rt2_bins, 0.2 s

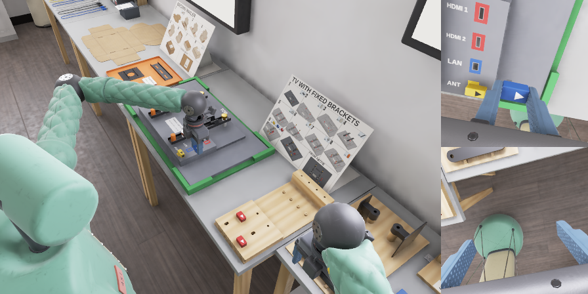R 519 -294 290, 0 0 -100, 0 -100 0, 110. L 588 368 120, 0 0 -100, 0 -100 0, 33. Camera 161 -462 1019, 39 61 -69, 84 -54 0

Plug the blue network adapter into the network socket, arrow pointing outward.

0 128 128 128 128 128 128 0 128 161 127 128 128 128 202
